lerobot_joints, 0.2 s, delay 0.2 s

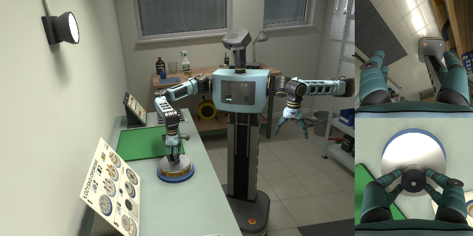R joints 78 45 -79 87 -99 91 -151, 530 -233 95, 0 0 -100, 98 20 0, 45, tips 19 -31 131, 19 31 131, -19 30 131, -19 -31 131. L joints 138 86 -123 135 -77 99 -41, 330 301 208, 0 0 -100, 0 -100 0, 112, tips 19 66 131, 19 -66 131, -19 -66 131, -19 66 131. Torso joints 726. Base. Camera 1500 289 783, -82 -41 -40, -41 91 -8
{"right_j1.pos": 77.7, "right_j2.pos": 45.2, "right_j3.pos": -79.3, "right_j4.pos": 86.9, "right_j5.pos": -99.0, "right_j6.pos": 91.3, "right_j7.pos": -150.9, "right_grip.pos": 41, "right_thumb_x.pos": 18.6, "right_thumb_y.pos": -30.7, "right_thumb_z.pos": 130.5, "right_index_x.pos": 18.6, "right_index_y.pos": 30.7, "right_index_z.pos": 130.8, "right_middle_x.pos": -18.6, "right_middle_y.pos": 30.3, "right_middle_z.pos": 130.6, "right_ring_x.pos": -18.6, "right_ring_y.pos": -30.7, "right_ring_z.pos": 130.6, "left_j1.pos": 138.3, "left_j2.pos": 86.0, "left_j3.pos": -122.8, "left_j4.pos": 134.8, "left_j5.pos": -76.9, "left_j6.pos": 98.7, "left_j7.pos": -41.1, "left_grip.pos": 100, "left_thumb_x.pos": 18.6, "left_thumb_y.pos": 66.1, "left_thumb_z.pos": 131.0, "left_index_x.pos": 18.6, "left_index_y.pos": -66.1, "left_index_z.pos": 131.0, "left_middle_x.pos": -18.6, "left_middle_y.pos": -66.1, "left_middle_z.pos": 131.0, "left_ring_x.pos": -18.6, "left_ring_y.pos": 66.1, "left_ring_z.pos": 131.0, "t1.pos": 726.0, "forward.pos": 0.0, "left.pos": 0.0, "turn_left.pos": 0.0}

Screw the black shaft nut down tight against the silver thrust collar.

{"right_j1.pos": 78.2, "right_j2.pos": 45.1, "right_j3.pos": -80.1, "right_j4.pos": 86.8, "right_j5.pos": -98.5, "right_j6.pos": 91.2, "right_j7.pos": -133.2, "right_grip.pos": 29, "right_thumb_x.pos": 18.6, "right_thumb_y.pos": -24.1, "right_thumb_z.pos": 130.5, "right_index_x.pos": 18.6, "right_index_y.pos": 24.0, "right_index_z.pos": 130.8, "right_middle_x.pos": -18.6, "right_middle_y.pos": 26.5, "right_middle_z.pos": 130.7, "right_ring_x.pos": -18.6, "right_ring_y.pos": -26.9, "right_ring_z.pos": 130.7, "left_j1.pos": 138.4, "left_j2.pos": 86.0, "left_j3.pos": -122.8, "left_j4.pos": 134.8, "left_j5.pos": -76.8, "left_j6.pos": 98.8, "left_j7.pos": -41.1, "left_grip.pos": 100, "left_thumb_x.pos": 18.6, "left_thumb_y.pos": 66.1, "left_thumb_z.pos": 131.0, "left_index_x.pos": 18.6, "left_index_y.pos": -66.1, "left_index_z.pos": 131.0, "left_middle_x.pos": -18.6, "left_middle_y.pos": -66.1, "left_middle_z.pos": 131.0, "left_ring_x.pos": -18.6, "left_ring_y.pos": 66.1, "left_ring_z.pos": 131.0, "t1.pos": 725.7, "forward.pos": 0.1, "left.pos": 0.0, "turn_left.pos": 0.0}
